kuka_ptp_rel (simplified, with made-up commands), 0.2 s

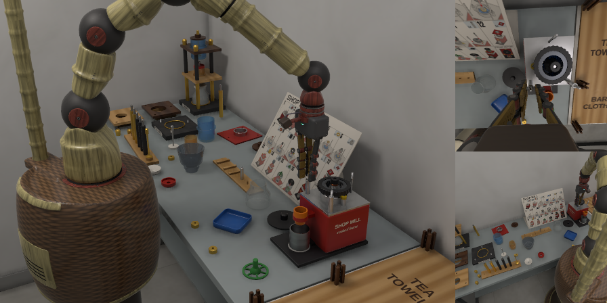R joints 50 18 30 82 0 49 -30, 424 -470 207, 0 0 -100, -35 -94 0, 19. Torso joints 260. Camera -686 -1222 907, 65 62 -43, 69 -73 -2

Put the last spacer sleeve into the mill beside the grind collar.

PTP_REL {A1 -0.93, A2 -2.20, A3 -1.00, A4 0.74, A5 -0.02, A6 2.46, A7 0.95}
GRIP(25.7)
